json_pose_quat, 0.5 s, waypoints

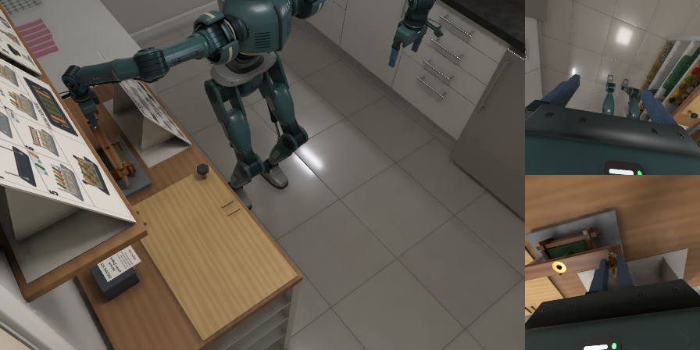R -89 -679 170, 0 0 -100, -99 11 0, 16. L 540 210 391, 0 0 -100, 0 -100 0, 110. Base. Camera 1160 -959 1403, -44 39 -81, 65 76 1
{"right": {"position": [-0.089, -0.679, 0.170], "rotation": [0.000, 0.665, -0.746, 0.001], "gripper": 0.016}, "left": {"position": [0.540, 0.210, 0.391], "rotation": [0.000, -1.000, 0.000, 0.000], "gripper": 0.110}, "base": [0.000, 0.000, 0.000]}

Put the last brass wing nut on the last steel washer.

{"right": {"position": [-0.090, -0.679, 0.156], "gripper": 0.000}, "left": {"position": [0.540, 0.209, 0.391]}}
